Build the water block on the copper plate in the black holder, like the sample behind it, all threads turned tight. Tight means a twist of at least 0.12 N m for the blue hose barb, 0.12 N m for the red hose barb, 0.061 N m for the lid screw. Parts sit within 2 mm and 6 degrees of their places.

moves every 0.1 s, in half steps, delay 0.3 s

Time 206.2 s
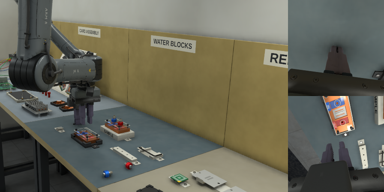C514 R452600537500600500587500549017e434537453 L432624602500600499554500416002e381506628

R481484507530436500500e548492457 L500432484482450481500
R481484507531432495500 L503440463474440478500
R481482507532430494500 L508452440469436478500
R480484504533430489500e604464440 L510468416465434480500
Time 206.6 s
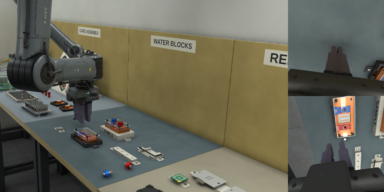C514 R449598538497599513567492574017e439536447 L432614601508600495567491427002e370501633

R479484506536432486500e590458443 L511480403461434481500
R481486507537434482500e573458450 L510486397458436484500
R484488510538436478500 L512486396455438484500
R485494511539438473500 L512486396452442487500
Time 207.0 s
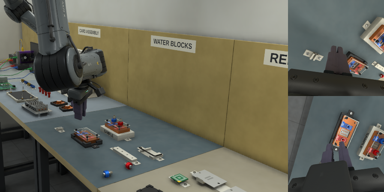C514 R445594540491594534520469593017e460529435 L434605586529594481590466471002e355502632

R488500514541442472500 L511488400450446490500e471536461
R492508515539446468500 L510490416456456493500
R495510517536452468500 L507492434464466495500
R495512514525466477500 L504494456474478496500
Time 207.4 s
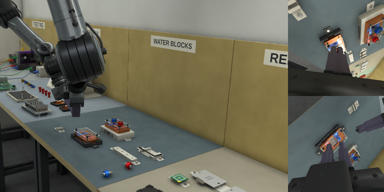C514 R441592542485583553470445578017e470522428 L437602564550581468586458527002e347510624

R497512513516482488500 L503498476486488498500
R497514513508492494500 L501498490493496499500
R497514513501498498483
R499508510 L500500500500500500500
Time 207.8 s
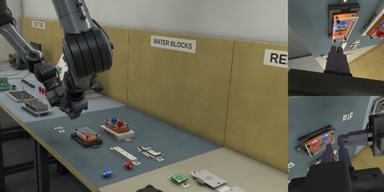C514 R440595545482573566438439550017e472521428 L438600551560570462575465555002e344514618

hold
hold
R501502498
hold
